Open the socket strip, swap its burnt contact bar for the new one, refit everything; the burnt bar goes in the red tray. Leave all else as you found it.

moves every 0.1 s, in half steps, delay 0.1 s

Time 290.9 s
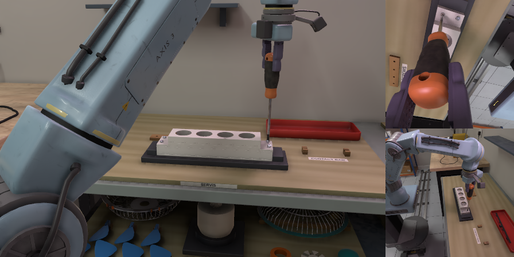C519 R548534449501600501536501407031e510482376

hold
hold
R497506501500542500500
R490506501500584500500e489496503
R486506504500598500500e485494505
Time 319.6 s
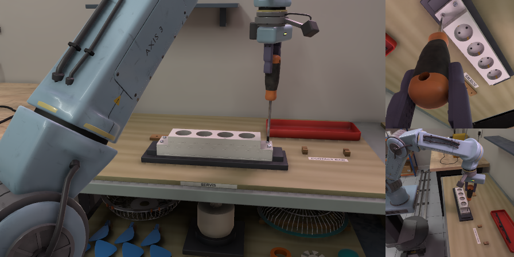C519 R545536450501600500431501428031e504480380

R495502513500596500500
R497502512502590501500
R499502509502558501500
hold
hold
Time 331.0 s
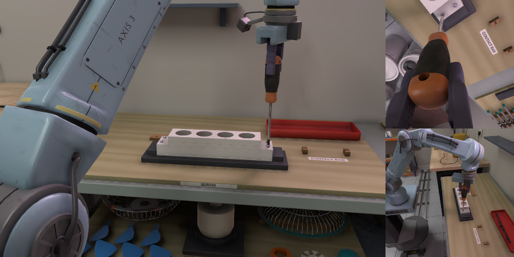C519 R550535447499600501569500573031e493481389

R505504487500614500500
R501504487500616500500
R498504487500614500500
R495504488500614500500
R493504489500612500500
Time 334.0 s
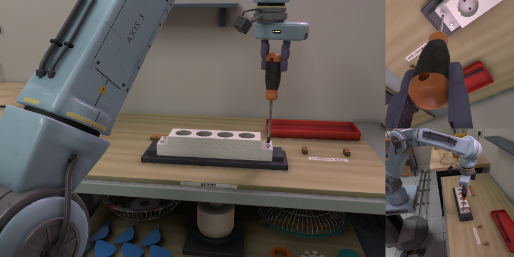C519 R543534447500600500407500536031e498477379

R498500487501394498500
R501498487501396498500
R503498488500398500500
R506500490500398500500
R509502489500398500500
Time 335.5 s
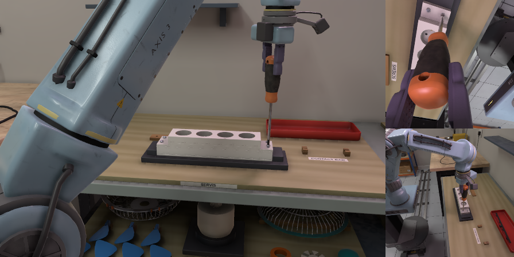C519 R547535441501600501537501407031e509478369

hold
R496504500500542500500
R488504500500584500500
R486504504500600500500
R487504506500602500500
R489504507500604500500
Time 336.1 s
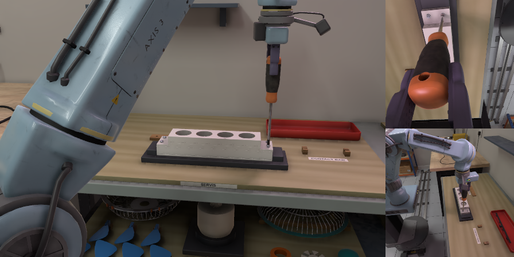C519 R545535441501600501479501402031e505476371

R489504510500604500500
R491504511500606500500
R493504512500606500500
R495504513500606500500
R498504515500606500500
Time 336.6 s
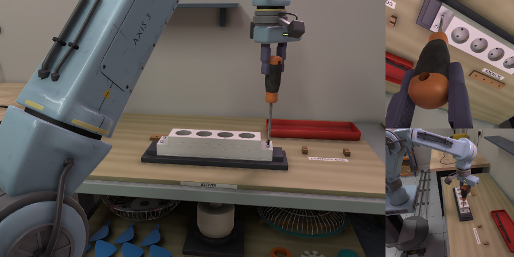C519 R543535444501600500408501462031e500476376

R501504514500608500500
R504504514500610500500
R506504513500610500500
R509504512500612500500
R512504512500612500500e498512520
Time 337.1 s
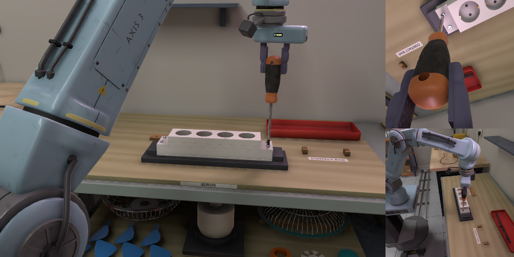C519 R544535447500600500419500558031e497478382

R514504508500614500500
R514504504500614500500
R513504501500614500500
R514504499500616500500
R514504496500614500500
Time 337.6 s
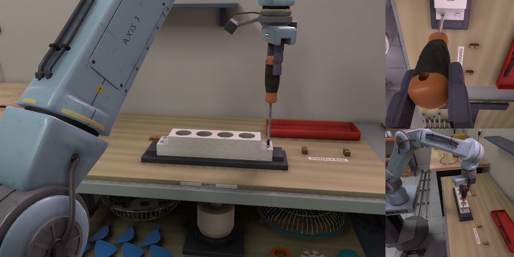C519 R548535448499600501511499599031e495481387

R511504493500614500500
R511504490500616500500
R507504488500614500500
R504504489498614499500
R501504487498614499500
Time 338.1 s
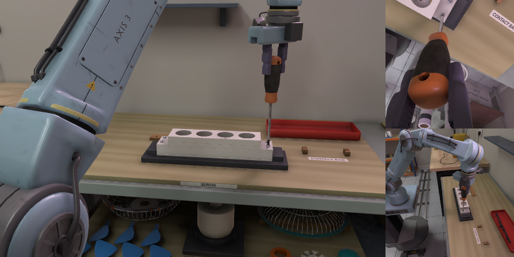C519 R550535446499600502592500538031e491481391

R498504487500614500500
R495504485500616500500
R493504489500614500500
R489504491500616500500
R488504493500614500500
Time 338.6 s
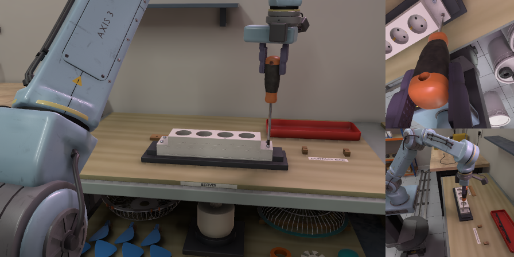C519 R550535443500600502584501446031e485482394

R489500496500588500500
R494492499500544500500e491500504
R501488503500488500500e508494491
R507490504500430500500e525490482
R512498507500398500500
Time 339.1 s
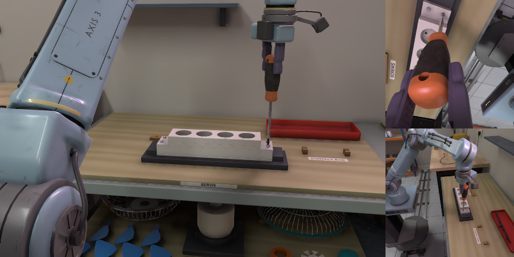C519 R548534442500600502551501414031e482482395

R511500509500390500500
R509498512500388500500
R506498513500386500500
R504500514500390500500
R499500513500388500500
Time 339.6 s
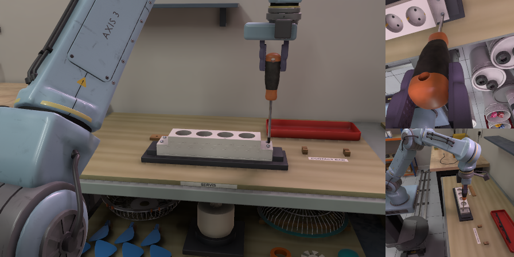C519 R550534445500600501600500501031e490481390

R496500514500388500500
R495500513499388502500
R491500511499386502500
R488500509500388500500
R487500506500388500500
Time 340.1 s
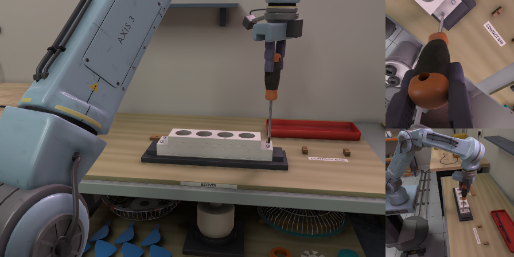C519 R549534448499600501547500588031e495481388

R486500504500390500500
R486500501500386500500
R486498496500388500500
R486500496500386500500
R488500493500390500500
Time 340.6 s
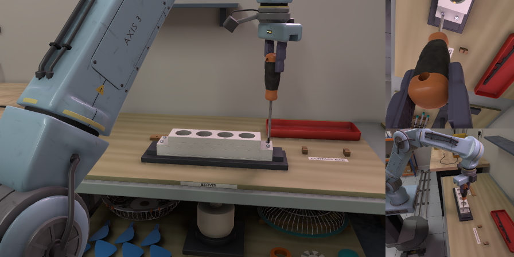C519 R545534448500600500445500584031e497479383

R490498489500392500500
R493500489500394500500
R495500488500392500500
R499500486500394500500
R501498487502396501500
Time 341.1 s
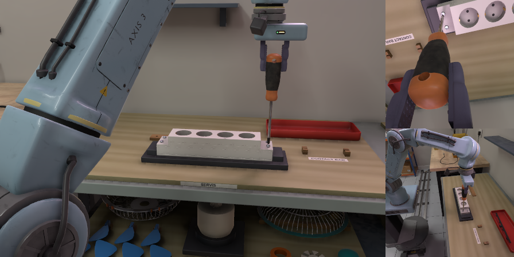C519 R543534446500600500400500506031e499476378

R503500488502396501500
R505500487500398500500
R507500488500398500500
R510500492500396500500
R511500493500398500500
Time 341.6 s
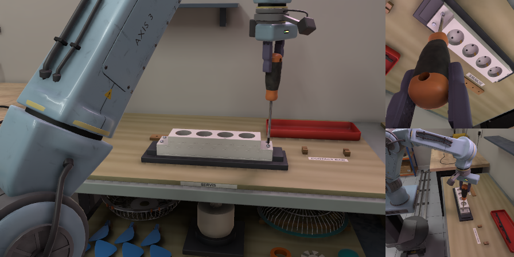C519 R544534442501600501447501415031e503476372

R512500495500398500500
R513500498502400501500e529508487
R512500500502408501500e528510489
R508506498500444500500
R502512501500480500500
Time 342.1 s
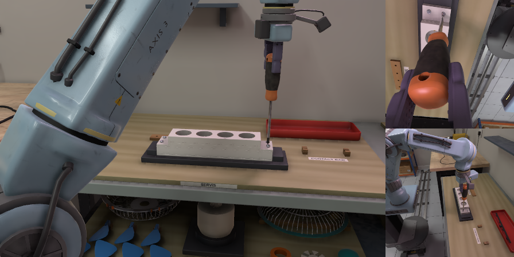C519 R548534441500600501534501406031e509477369

R500510500
R500504500
hold
hold
R496504500500542500500
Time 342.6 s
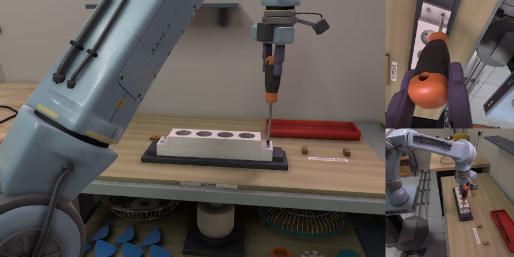C519 R548535441501600501537501407031e510478369

R488504500500584500500
R486504504500600500500
R487504506500604500500
R489504507500606500500
R489504510500604500500
